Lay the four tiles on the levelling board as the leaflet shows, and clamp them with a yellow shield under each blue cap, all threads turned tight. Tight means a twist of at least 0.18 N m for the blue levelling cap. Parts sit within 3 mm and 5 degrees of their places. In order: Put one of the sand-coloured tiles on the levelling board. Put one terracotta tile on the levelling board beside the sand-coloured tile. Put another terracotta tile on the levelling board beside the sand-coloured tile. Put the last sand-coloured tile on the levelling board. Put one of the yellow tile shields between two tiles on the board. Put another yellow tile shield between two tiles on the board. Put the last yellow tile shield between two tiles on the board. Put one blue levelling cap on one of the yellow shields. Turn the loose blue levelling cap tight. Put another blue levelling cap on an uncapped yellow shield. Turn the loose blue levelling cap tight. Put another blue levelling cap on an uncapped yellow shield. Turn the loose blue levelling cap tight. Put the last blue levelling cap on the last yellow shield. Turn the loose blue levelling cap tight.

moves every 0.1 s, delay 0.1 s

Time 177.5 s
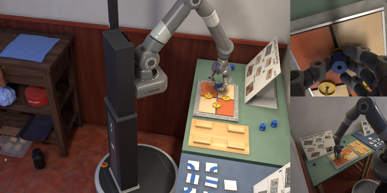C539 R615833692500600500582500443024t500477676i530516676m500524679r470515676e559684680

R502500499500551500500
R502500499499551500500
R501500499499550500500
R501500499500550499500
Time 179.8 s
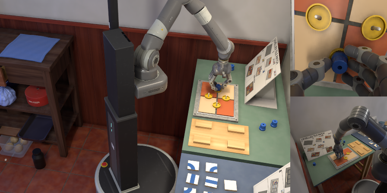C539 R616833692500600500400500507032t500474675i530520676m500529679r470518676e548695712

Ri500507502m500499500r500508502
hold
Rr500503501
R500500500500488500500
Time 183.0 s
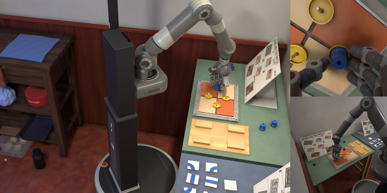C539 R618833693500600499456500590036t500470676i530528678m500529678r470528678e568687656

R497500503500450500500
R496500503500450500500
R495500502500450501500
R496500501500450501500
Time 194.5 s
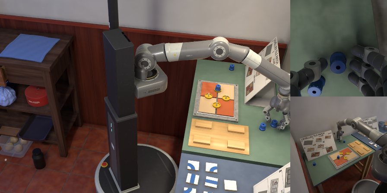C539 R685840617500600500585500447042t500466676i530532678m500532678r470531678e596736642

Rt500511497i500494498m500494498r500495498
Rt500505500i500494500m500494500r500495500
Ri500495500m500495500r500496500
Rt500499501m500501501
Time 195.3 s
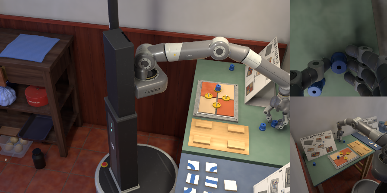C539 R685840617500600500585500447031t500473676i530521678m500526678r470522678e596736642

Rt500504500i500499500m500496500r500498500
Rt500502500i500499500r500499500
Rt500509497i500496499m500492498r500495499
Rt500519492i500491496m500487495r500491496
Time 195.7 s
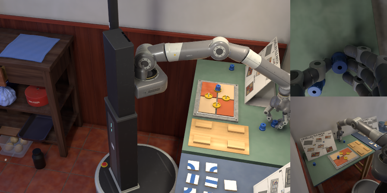C539 R685840617500600500585500447026t500476676i530519678m500525679r470520678e596736642

R500496500t500518493i500492497
R500489500t500514495m500486496r500495499
R499479501500499500500t500509497i500499500m500483495
R499469501t500506498i500500501m500486496r500500501
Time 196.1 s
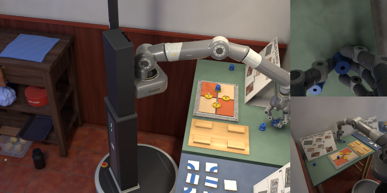C539 R685838617500600500585500447023t500482674i530511674m500528679r470511675e595734642

R494466506500489500500t500504499i500502502r500502501
R484470514500472500500t500503500m500488497
R476479521499459500500t500501500i500502501r500503501
R473490524499453500500t500501500i500502501m500490498r500503501
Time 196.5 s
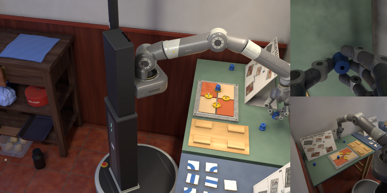C539 R681824620501600500594500467024t500480675i530512676m500528679r470512676e591721644

R473498525500451501500t500501500i500503501m500491498r500503501
R473500525500450501500t500501500i500503501m500493498r500503501
R472500525500450501500t500501500
R471500525500451501500t500501499i500502500m500494498
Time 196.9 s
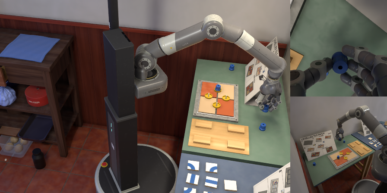C539 R669822631501600500592499540025t500477676i530515677m500526679r470515677e583705645

R472500524500451501500t500501499r500502500
R473500524500451500500
R473499525500451500500t500504498m500493498r500501500
R472499525500451501500t500507498i500498500m500492498r500498500
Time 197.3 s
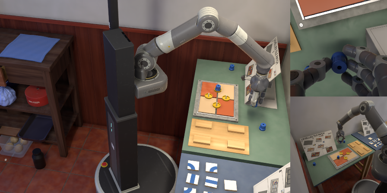C539 R657822642501600500538499593026t500476676i530516677m500525678r470517677e575695643

R472500525500450501500t500510496i500496499m500491497r500496499
R472500524500451501500t500511496m500490497r500496499
R473500525500451500500t500509497
R473500525500450500500
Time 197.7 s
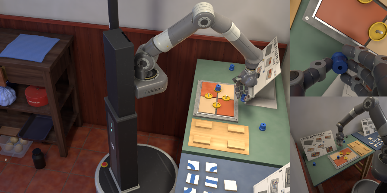C539 R644822653501600500462500593024t500478675i530514677m500525678r470515677e569689641

R473500524500451501500t500507498
R474500523500453501500t500506498
R476501521500457501500i500501500r500501500
R479502519500464501500t500505499m500490497
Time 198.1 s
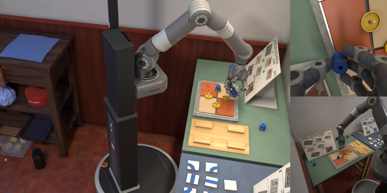C539 R632822664501600500409500541024t500478675i530513676m500525679r470514676e564685639

R485505513500474500500
R492509508501485500500
R496509504501494501500
hold
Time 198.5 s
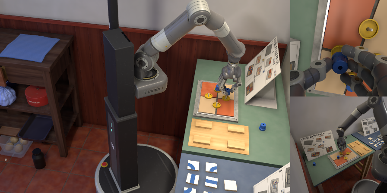C539 R625824670500600500400500500025t500477676i530514676m500525678r470515676e563685638

hold
hold
R500500500500500500500t500505499
R501502499
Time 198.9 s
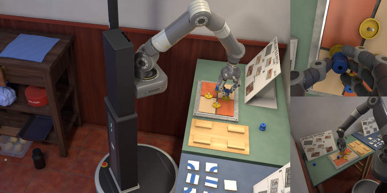C539 R625825670500600501400500499025t500477676i530514676m500525678r470515676e564685638

R501505499
R501508499t500505499i500501501m500491498r500501501
R501510500t500504499m500492498
R500510500m500493498
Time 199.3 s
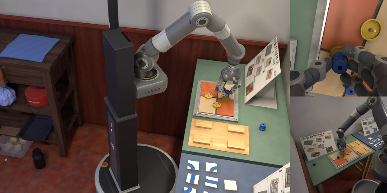C539 R625828670500600501400500499025t500477676i530514676m500525678r470515676e566687637

R500508500t500503499i500501500r500501500
R500505500t500502499i500501500m500494498
Ri500502500r500501500
Rt500501499m500495499
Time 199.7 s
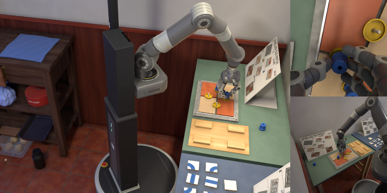C539 R625831670500600501400500499025t500477676i530515677m500525678r470516677e568688638

Rt500503499i500500501m500493498
Rt500506498i500498500m500492498r500499500
R500501499500512500500t500508497i500497499m500491497r500498499
R500501499500533500500m500491498
R500501499500546500500t500507498
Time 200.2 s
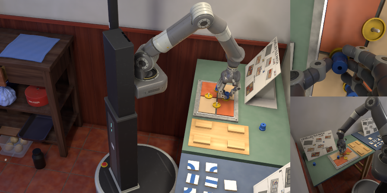C539 R625831670500600501400500507025t500477676i530515677m500525678r470516677e567688638

R500500499500550500500r500499500
R499500499499551500500m500490498
R499501500499551500500
R500500500500551500500
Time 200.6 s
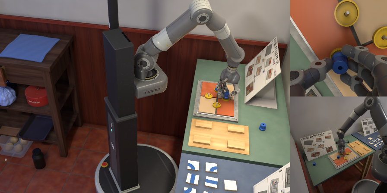C539 R625831670500600501431500573025t500478675i530514677m500525678r470514676e566686646

R500500500500551500500t500505498m500492498
R500501500500551500500r500501500
R500500501500551500500t500504499i500501501
R500500500500551501500
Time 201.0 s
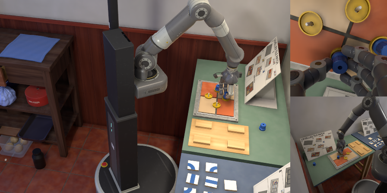C539 R625831670500600501504499600025t500477676i530514677m500525679r470514677e565685653

R500501500499551501500m500491497
R501501500499550500500
R501500500500550500500m500493498
R501500500500551500500m500493498
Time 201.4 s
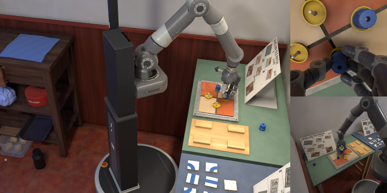C539 R624831670500600500574500568025t500477676i530515678m500524678r470515677e565684662

R501501500500551500500
R500500500500551500500
R501500500500551501500
R501501500499551501500
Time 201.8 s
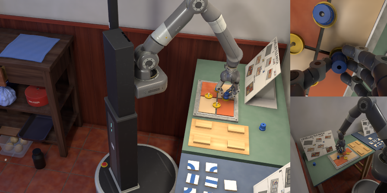C539 R624831670500600501600500495025t500476676i530515678m500524678r470515677e563684670

R501501500499551500500r500501501
R501500500500550500500m500494499
R501501499500550500500
R501501499499551500500
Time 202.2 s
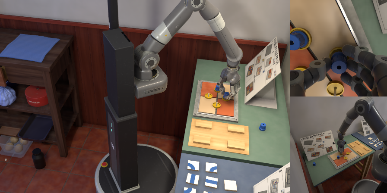C539 R625831671500600501567501426025t500476676i530515678m500524678r470516677e563686679

R501500500499551500500
R501501500500551500500i500501500
R501501499500550500500t500505499m500495499
R501501499500550500500t500504499
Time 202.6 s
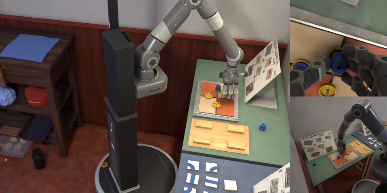C539 R625832670500600501494501400025t500476676i530515678m500524679r470516678e561689689

R501501499500551500500
R500501499500551501500r500501500
R500501499500551501500
R501501499499551500500t500503499
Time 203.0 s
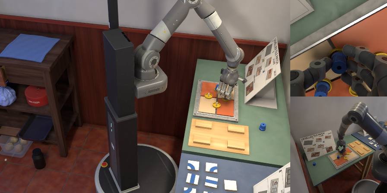C539 R625832670500600501425501434025t500476676i530516678m500524679r470516678e560694699

R500501499499550500500
R500501499500550500500
R500502500500551500500
R500501500500539501500m500494498
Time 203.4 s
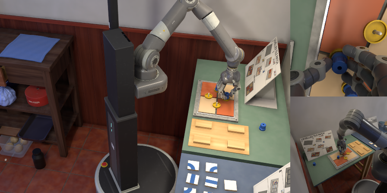C539 R625832670500600501400500507026t500476676i530516678m500525679r470517678e558702710

R500501501500518500500t500503499
R501501500500504500500
Rr500499500
Rt500504499m500492498
